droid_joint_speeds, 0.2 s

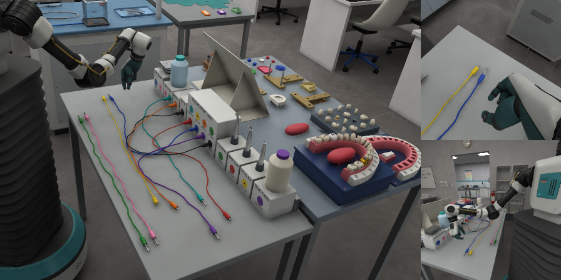R joints 27 24 81 42 -113 -41, 420 -356 88, -50 -15 -85, 54 72 -44, 13, tips 15 27 124, 15 66 125, 7 44 74, -10 41 65, -22 39 60. Torso joints 430. Base. Camera -1160 -1137 1022, 80 18 -57, 28 -96 9

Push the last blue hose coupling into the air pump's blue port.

[-0.05, 0.07, 0.07, 0.35, 0.00, -0.52, 0.86, 0.000, 0.000, 0.000, 0.000, 0.000, 0.000, 0.000, 0.000, 0.000, 0.000, 0.000, 0.000, 0.000, 0.000, 0.000, 0.000, 0.000, 0.000, 0.00]
